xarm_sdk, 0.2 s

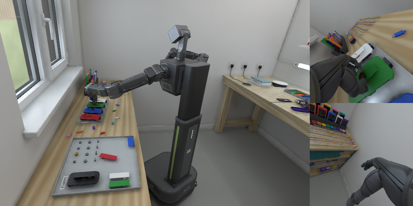R 481 -266 1083, 0 -1 -100, 100 0 0, 81, tips 13 -11 103, 20 90 104, 5 89 105, -8 34 55, -18 33 50. L 517 464 844, 1 0 -100, -84 55 0, 7, tips 13 -25 91, 17 -52 92, 6 -38 60, -8 -34 55, -18 -33 49. Base. Camera -818 1040 1525, 66 -62 -42, -66 -75 8
right.set_servo_cartesian([480.6, -266.2, 1083.0, -180.0, 0.4, 90.2])
right.set_gripper_position(850)
right.move_thumb(12.7, -10.7, 103.2)
right.move_index(20.0, 89.6, 103.9)
right.move_middle(5.1, 89.1, 105.0)
right.move_ring(-8.0, 34.2, 55.2)
right.move_little(-18.0, 32.9, 50.2)
left.set_servo_cartesian([517.2, 463.9, 844.0, -179.8, 0.3, -123.1])
left.set_gripper_position(77)
left.move_thumb(13.2, -25.0, 90.7)
left.move_index(17.1, -52.1, 92.4)
left.move_middle(5.6, -37.7, 60.1)
left.move_ring(-8.0, -34.0, 54.5)
left.move_little(-18.0, -33.3, 48.9)
base.move(0.0, 0.0, 0.0)

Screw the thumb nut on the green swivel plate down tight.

right.set_servo_cartesian([480.8, -266.0, 1083.0, -179.9, 0.4, 90.2])
right.set_gripper_position(845)
right.move_thumb(12.7, -10.8, 103.3)
right.move_middle(5.0, 89.3, 104.9)
right.move_ring(-8.0, 34.4, 54.5)
right.move_little(-17.9, 32.9, 49.6)
left.set_servo_cartesian([517.5, 463.9, 843.0, -179.8, 0.3, -123.2])
left.set_gripper_position(0)
left.move_thumb(10.3, -31.3, 88.8)
left.move_index(20.1, -45.6, 89.9)
left.move_middle(5.6, -37.7, 60.2)
left.move_ring(-8.1, -34.0, 54.7)
left.move_little(-17.6, -33.3, 48.5)
